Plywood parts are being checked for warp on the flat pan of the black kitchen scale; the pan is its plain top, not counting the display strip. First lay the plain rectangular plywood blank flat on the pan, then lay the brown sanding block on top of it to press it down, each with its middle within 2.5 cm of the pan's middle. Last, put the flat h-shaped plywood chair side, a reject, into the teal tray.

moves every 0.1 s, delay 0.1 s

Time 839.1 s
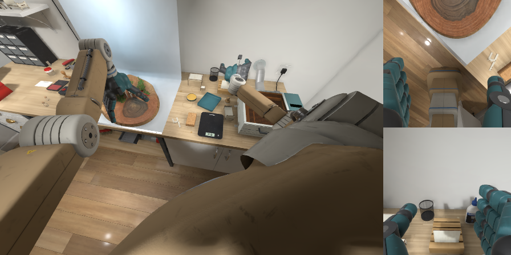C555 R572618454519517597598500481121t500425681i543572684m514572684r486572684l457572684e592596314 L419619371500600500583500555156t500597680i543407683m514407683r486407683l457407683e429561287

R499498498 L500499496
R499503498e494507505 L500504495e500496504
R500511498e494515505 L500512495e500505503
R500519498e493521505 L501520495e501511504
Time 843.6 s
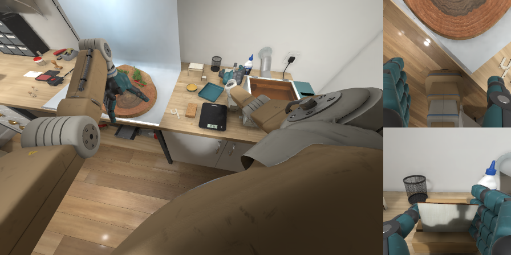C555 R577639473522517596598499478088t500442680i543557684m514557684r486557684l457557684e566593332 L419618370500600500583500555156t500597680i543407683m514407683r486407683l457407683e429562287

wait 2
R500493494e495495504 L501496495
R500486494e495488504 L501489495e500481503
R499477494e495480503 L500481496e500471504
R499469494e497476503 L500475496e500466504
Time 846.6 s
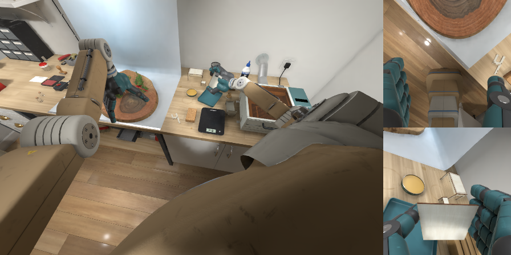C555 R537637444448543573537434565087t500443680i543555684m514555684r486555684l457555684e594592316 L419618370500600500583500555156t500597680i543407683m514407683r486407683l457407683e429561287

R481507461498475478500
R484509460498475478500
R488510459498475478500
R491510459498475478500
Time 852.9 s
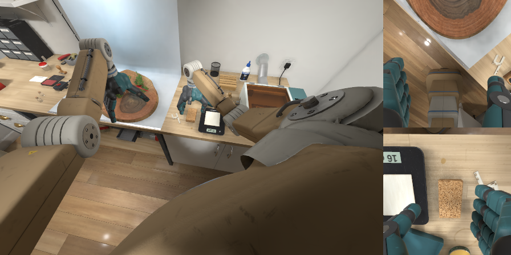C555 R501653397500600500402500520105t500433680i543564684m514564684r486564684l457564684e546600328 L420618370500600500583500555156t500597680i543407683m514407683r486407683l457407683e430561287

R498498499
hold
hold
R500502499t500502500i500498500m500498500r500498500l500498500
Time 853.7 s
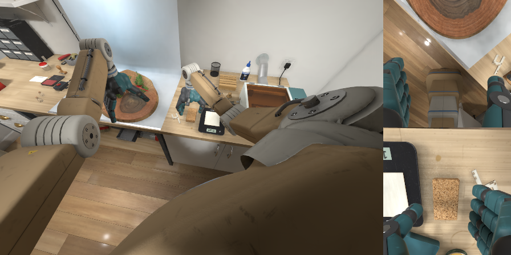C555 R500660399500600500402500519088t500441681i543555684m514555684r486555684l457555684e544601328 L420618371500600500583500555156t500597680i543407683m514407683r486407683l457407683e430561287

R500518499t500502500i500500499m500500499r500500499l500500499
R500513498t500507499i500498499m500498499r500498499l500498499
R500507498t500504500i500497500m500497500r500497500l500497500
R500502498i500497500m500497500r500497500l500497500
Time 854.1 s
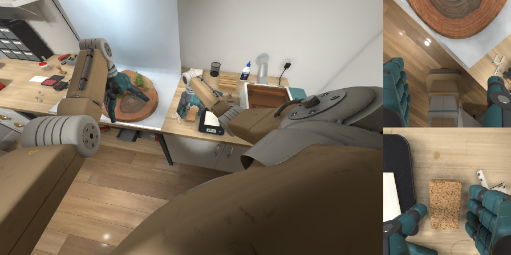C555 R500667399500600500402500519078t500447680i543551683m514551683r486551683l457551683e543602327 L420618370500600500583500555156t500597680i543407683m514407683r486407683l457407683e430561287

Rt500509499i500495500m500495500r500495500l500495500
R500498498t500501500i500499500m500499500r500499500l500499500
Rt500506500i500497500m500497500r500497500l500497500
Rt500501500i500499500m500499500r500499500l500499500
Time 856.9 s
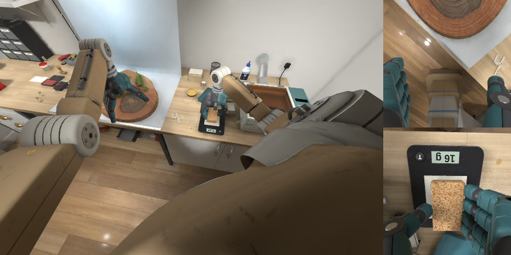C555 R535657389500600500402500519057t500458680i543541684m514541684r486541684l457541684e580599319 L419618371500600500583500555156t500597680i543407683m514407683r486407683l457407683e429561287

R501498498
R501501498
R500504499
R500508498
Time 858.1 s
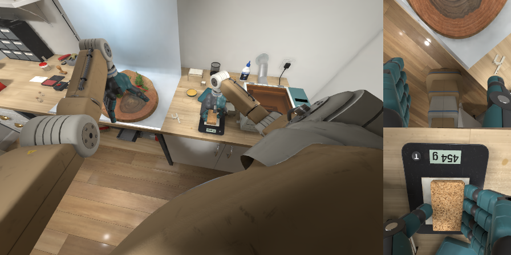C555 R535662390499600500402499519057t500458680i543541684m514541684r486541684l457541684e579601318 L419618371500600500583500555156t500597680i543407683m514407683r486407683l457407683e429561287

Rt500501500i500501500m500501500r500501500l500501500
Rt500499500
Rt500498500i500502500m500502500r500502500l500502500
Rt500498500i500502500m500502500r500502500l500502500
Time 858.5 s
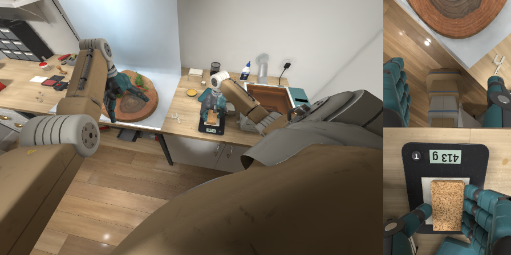C555 R535662390499600500402499519060t500456680i543542684m514542684r486542684l457542684e579601318 L419618371500600500583500555156t500597680i543407683m514407683r486407683l457407683e429561287

Rt500497500i500503500m500503500r500503500l500503500
Rt500491500i500506500m500507500r500507500l500507500
Rt500492500m500506500r500506500l500506500
Rt500494500m500504500r500504500l500504500
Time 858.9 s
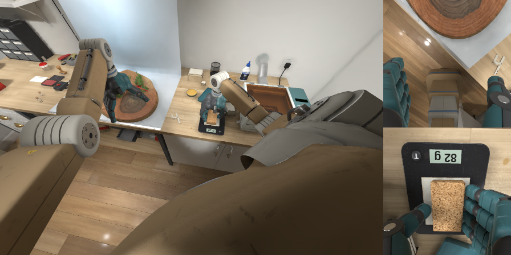C555 R535663390500600500402500519068t500453680i543546684m514546684r486546684l457546684e578601318 L419618371500600500583500555156t500597680i543407683m514407683r486407683l457407683e429561287

hold
hold
hold
hold
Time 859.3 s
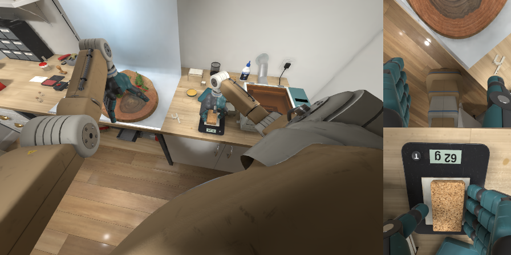C555 R535663389500600500402500519074t500449680i543548684m514548684r486548684l457548684e578601318 L419618371500600500583500555156t500597680i543407683m514407683r486407683l457407683e429561287

hold
R500492498
R500484498
R500473499
R495465500
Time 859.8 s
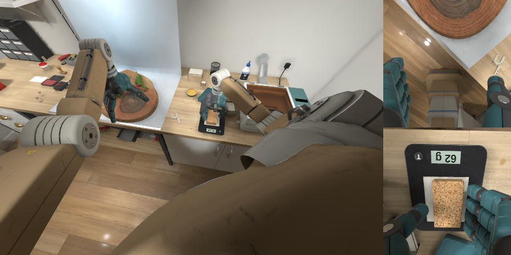C555 R535656389500600501402500519074t500449680i543548684m514548684r486548684l457548684e581599319 L419618370500600500583500555156t500597680i543407683m514407683r486407683l457407683e429561287

R480471502500496500500
R463483503499492499500
R452495503499490499500
R448501504500489499500
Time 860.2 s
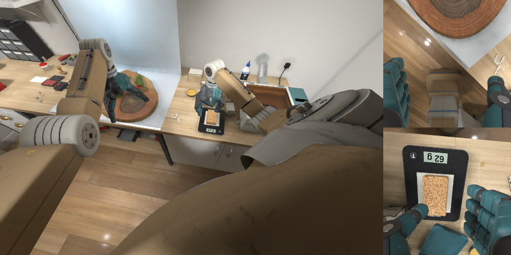C555 R521649392500600500400500509074t500449680i543548684m514548684r486548684l457548684e568600324 L419619371500600500583500555156t500597680i543407683m514407683r486407683l457407683e429561287

R449504504500489499500
R450504503500490500500
R450504503501490500500
R450504504501489500500
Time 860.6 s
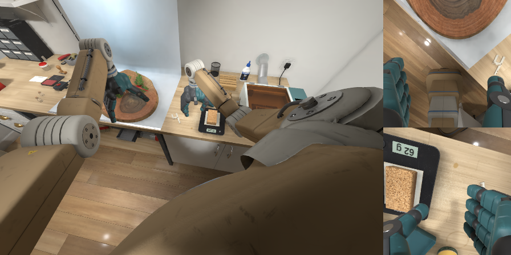C555 R499652394501600500400501493074t500449680i543548684m514548684r486548684l457548684e545602327 L420618370500600500583500555156t500597680i543407683m514407683r486407683l457407683e430561287

R450504504501489500500
R450504503501489500500
R455503503501490500500
R461502503502492500500
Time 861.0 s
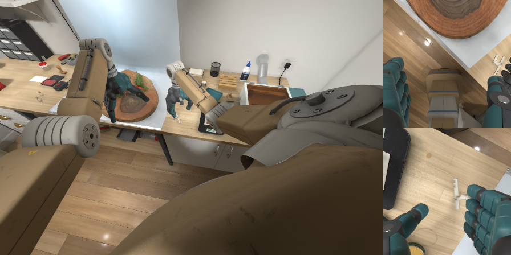C555 R480654397502600499402502478074t500449680i543548684m514548684r486548684l457548684e530598329 L420619370500600500583500555156t500597680i543407683m514407683r486407683l457407683e430561287

R473501501502494500500
R484499500501497501500
R494498499501499501500
hold
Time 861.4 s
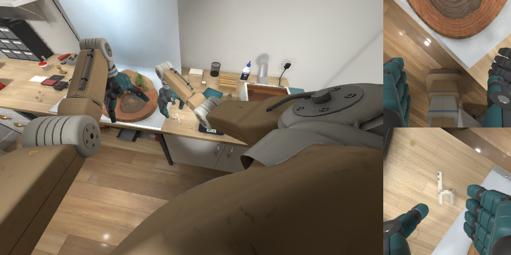C555 R470655398503600501404503471074t500449680i543548684m514548684r486548684l457548684e519592331 L420618370500600500583500555156t500597680i543407683m514407683r486407683l457407683e430561287

hold
R500498498
R500499498t500503500i500497500m500497500r500497500l500497500
R500503497500499500500t500508500i500492500m500492500r500492500l500492500
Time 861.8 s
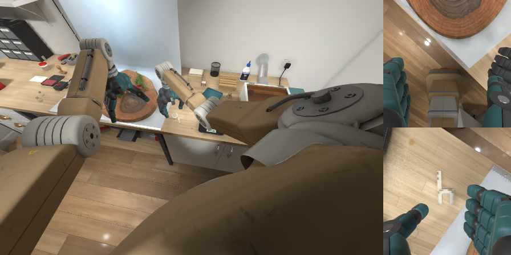C555 R470655398502600501404503471074t500449680i543548684m514548684r486548684l457548684e519593330 L420618370500600500583500555156t500597680i543407683m514407683r486407683l457407683e430561287

R501509497t500512500i500488500m500488500r500488500l500488500
R503517496500499500500t500512500i500488500m500488500r500488500l500488500
R503523495t500503500i500499500m500499500r500499500l500499500
R502523495t500509498i500496499m500496499r500496499l500496499
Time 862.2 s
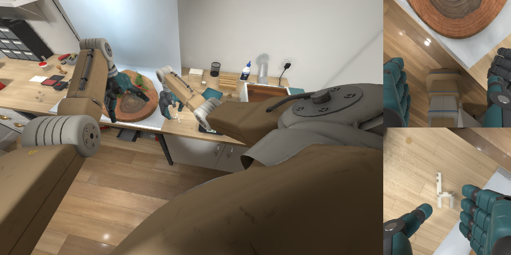C555 R470663398502600500405503470052t500458680i543537684m514537684r486537684l457537684e518594329 L420618371500600500583500555156t500597680i543407683m514407683r486407683l457407683e430561287

R501518496t500504500i500497500m500497500r500497500l500497500
R501512497t500505499i500496499m500496499r500496499l500496499
R501507498t500510498i500494499m500494499r500494499l500494499
R501503498t500501500i500499500m500499500r500499500l500499500
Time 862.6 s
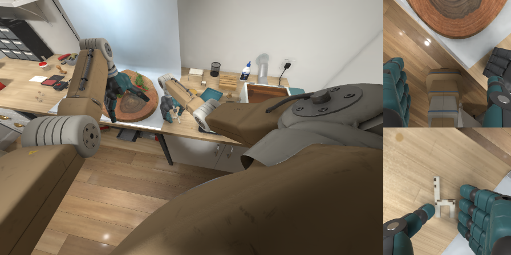C555 R470670398502600501405502469045t500463679i543534683m514534683r486534683l457534683e518594329 L420618371500600500583500555156t500597680i543407683m514407683r486407683l457407683e430561287

Rt500505499i500498500m500498500r500498500l500498500
Rt500497502i500502501m500502501r500502501l500502501
R503502498500500499500
hold
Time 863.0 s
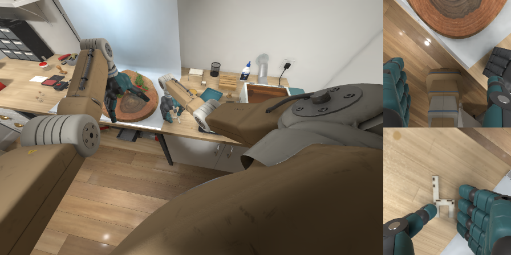C555 R470670398501600501405501469042t500465679i543533683m514533683r486533683l457533683e518594329 L420619371500600500583500555156t500597680i543407683m514407683r486407683l457407683e430561288

Rm500502501r500502501l500502501
Rt500503500i500498501m500499501r500499501l500499501
Rt500509499i500492500m500492500r500492500l500492500
Rt500513500i500488500m500488500r500488500l500488500
Rt500512500i500488500m500488500r500488500l500488500
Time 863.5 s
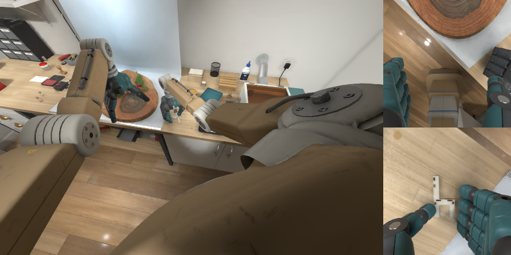C555 R470670398500600501405501469041t500465681i543532684m514532684r486532684l457532684e518594329 L420618371500600500583500555156t500597680i543407683m514407683r486407683l457407683e430561288

Rt500512500i500488500m500488500r500488500l500488500
Rt500504499i500498500m500498500r500498500l500498500
Rt500511496i500495498m500495498r500495498l500495498
Rt500517493i500493497m500493497r500493497l500493497
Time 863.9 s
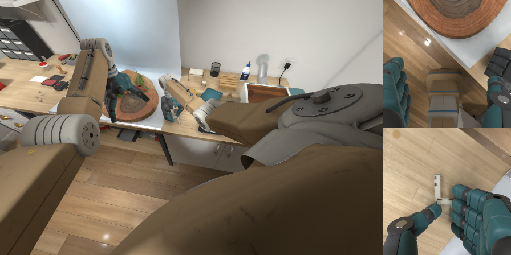C555 R470670398501600501405501469018t500476680i543520683m514520683r486520683l457520683e518594329 L420618371500600500583500555156t500597680i543407683m514407683r486407683l457407683e430561287

Rt500519492
Ri500493498r500493498l500493498
Rm500493498
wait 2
R502495496
R503487497
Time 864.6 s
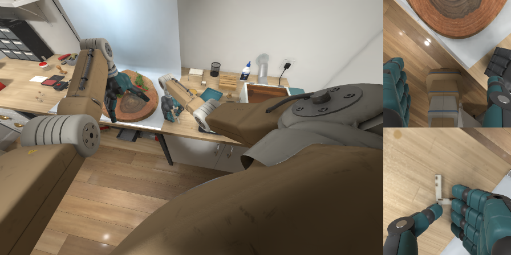C555 R470670398501600502405502469016t500477680i543520683m514520683r486520683l457520683e518594329 L420618371500600500583500555156t500597680i543407683m514407683r486407683l457407683e430561287

R504472500500503500500
R510463504501508500500
R524470513502518502500 L501498495
R538483521502529504500
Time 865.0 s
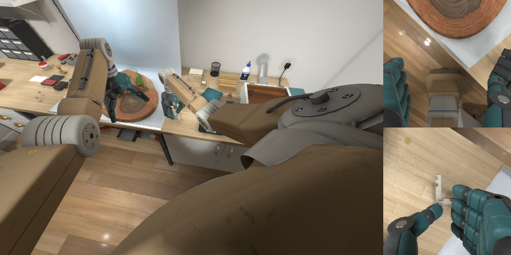C555 R473660399501600502403502474016t500478679i543520683m514520683r486520683l457520683e521595329 L420618370500600500583500555156t500597680i543407683m514407683r486407683l457407683e430561287

R546492527503535504500
R546494528503536504500
R545495526504536505500
R544494526504536504500
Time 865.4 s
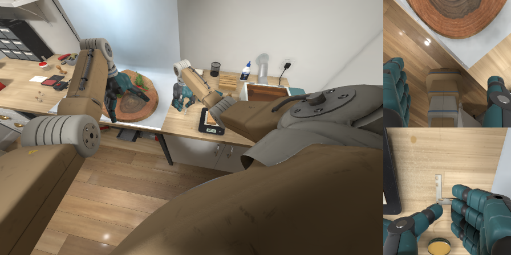C555 R493656411497600507405495530016t500478679i543520683m514520683r486520683l457520683e540594334 L420619371500600500583500555156t500597680i543407683m514407683r486407683l457407683e430561287

R545495526504536504500
R545494526504536504500
R546495525504536504500
R545495526505535504500
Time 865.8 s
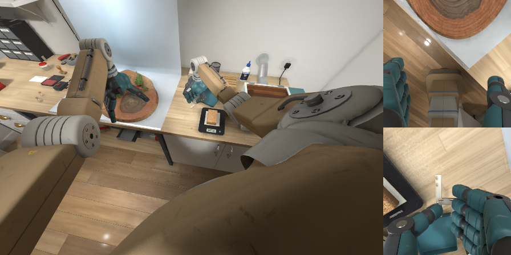C555 R513654423496599515436486575016t500478679i543520683m514520683r486520683l457520683e552590337 L420619370500600500583500555156t500597680i543407683m514407683r486407683l457407683e430561287

R545495526505535504500
R543495526504535504500
R540496524504533504500
R535498519504528503500
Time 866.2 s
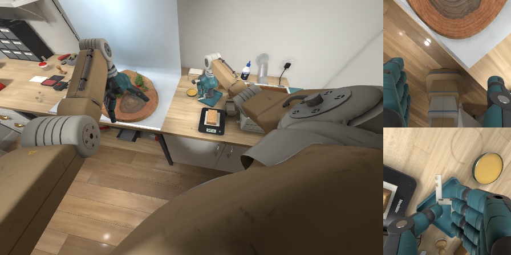C555 R530653434499598521478480596016t500478679i543520683m514520683r486520683l457520683e557585340 L419618370500600500583500555156t500597680i543407683m514407683r486407683l457407683e429561287

R521503510503518502500
R508507501502507500500
R500505497
hold
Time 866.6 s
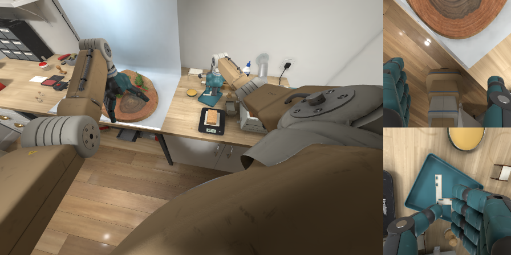C555 R541656440502597523508476597016t500478679i543520683m514520683r486520683l457520683e557582343 L419619370500600500583500555156t500597680i543407683m514407683r486407683l457407683e429562286

hold
hold
R500503497500498500500
R500509497500496500500
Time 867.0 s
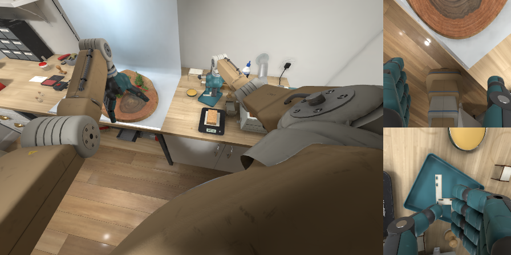C555 R541657441502597524507476597016t500478679i543520683m514520683r486520683l457520683e557582343 L419619370500600500583500555156t500597680i543407683m514407683r486407683l457407683e429561286

R499514497
R499515496501498500500
R499513495
R500508496
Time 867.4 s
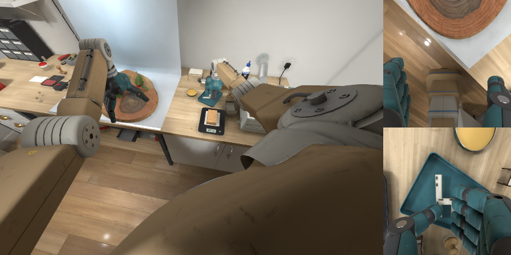C555 R540663441501597524503476597016t500478679i543520683m514520683r486520683l457520683e554582343 L419619370500600500583500555156t500597680i543407683m514407683r486407683l457407683e429561286

R500501496
hold
hold
hold
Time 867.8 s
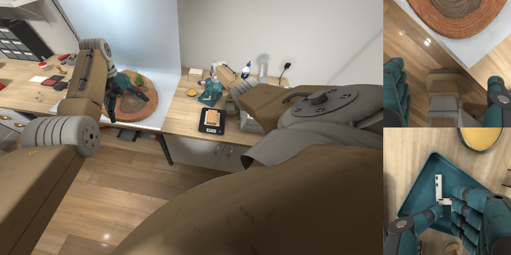C555 R541667441501597524502476597016t500478679i543520683m514520683r486520683l457520683e553582344 L419619370500600500583500555156t500597680i543407683m514407683r486407683l457407683e429562286

hold
hold
R500495495
hold
hold
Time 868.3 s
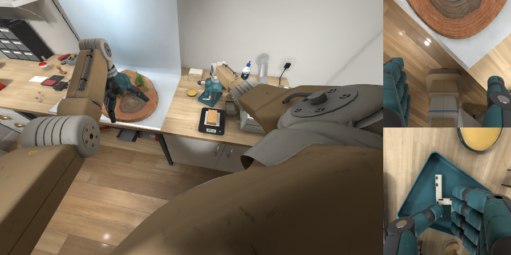C555 R541666441501597524502476597016t500478679i543520683m514520683r486520683l457520683e553582343 L419619370500600500583500555156t500597680i543407683m514407683r486407683l457407683e429561286

R500496495
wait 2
Rt500511496i500496499m500496499r500496499l500496499
Rt500500499i500503500m500503500r500503500l500503500
Rt500492501i500508500m500508500r500508500l500508500
Rt500490501m500508500r500509500
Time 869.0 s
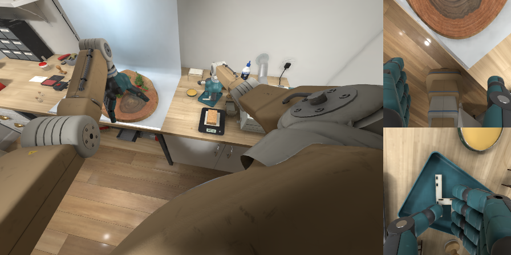C555 R541666441501597524502476597017t500478679i543521683m514521683r486521683l457521683e553582343 L419619370500600500583500555156t500597680i543407683m514407683r486407683l457407683e429561286

hold
Rt500494501r500503500
hold
hold
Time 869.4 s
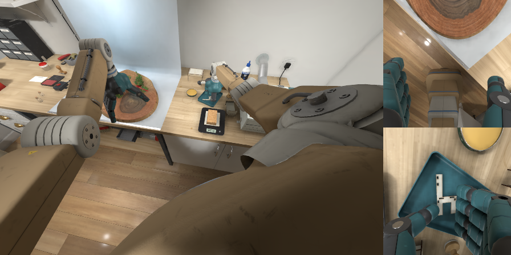C555 R541666441501597524502476597033t500469680i543528683m514528683r486528683l457528683e553582343 L419619370500600500583500555156t500597680i543407683m514407683r486407683l457407683e429561286

hold
R500491496t500494500i500506500m500506500r500506500l500506500
R500485496t500488500i500511500m500511500r500511500l500511500
R501475496t500486500i500513500m500513500r500513500l500513500
R501467496
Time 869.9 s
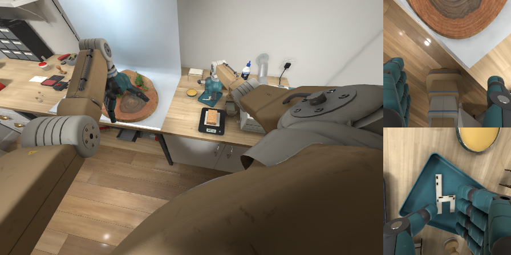C555 R540664441501597525502475597041t500466680i543533683m514533683r486533683l457533683e555582343 L419619370500600500583500555156t500597680i543407683m514407683r486407683l457407683e429561286

R501458498
R501455498
R500456499
R500463499
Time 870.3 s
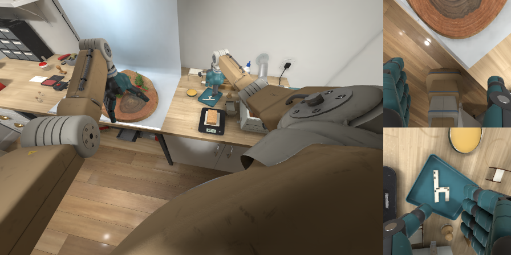C555 R540645440501597525502475597060t500456680i543542683m514542683r486542683l457542683e563581342 L419619370500600500583500555156t500597680i543407683m514407683r486407683l457407683e429561286

R500473499
R500483498
R500491498 L501498495
hold
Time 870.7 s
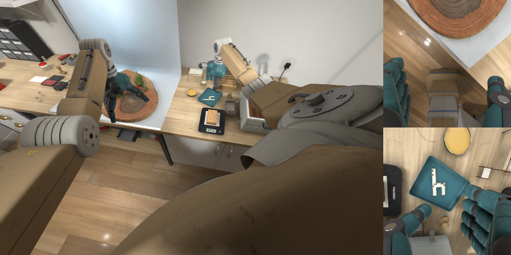C555 R540636440501597525502475597061t500455680i543542683m514542683r486542683l457542683e564578344 L419619370500600500583500555156t500597680i543407683m514407683r486407683l457407683e429562286

hold
hold
hold
hold
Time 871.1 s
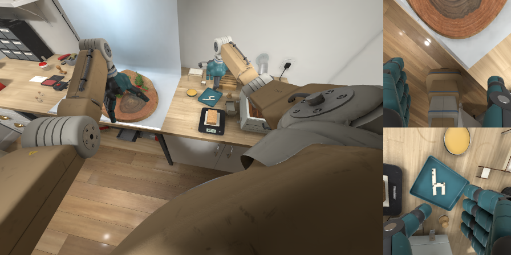C555 R540636441501597524502476597061t500455680i543542683m514542683r486542683l457542683e564578344 L419619370500600500583500555156t500597680i543407683m514407683r486407683l457407683e429562286

hold
R500498498
hold
hold
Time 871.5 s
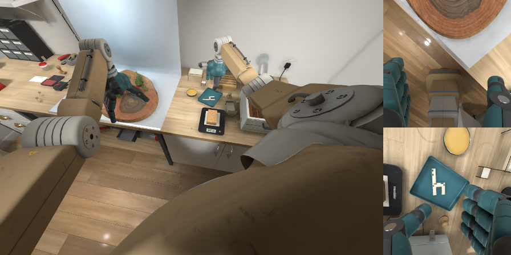C555 R540636441501597524502476597061t500455680i543542683m514542683r486542683l457542683e564578344 L419619370500600500583500555156t500597680i543407683m514407683r486407683l457407683e429562286

hold
hold
hold
hold
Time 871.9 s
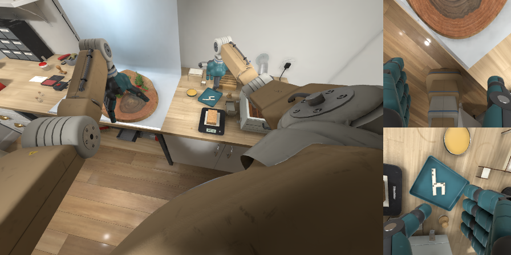C555 R540636441501597524502476597061t500455680i543542683m514542683r486542683l457542683e564578344 L419619370500600500583500555156t500597680i543407683m514407683r486407683l457407683e429562286

done
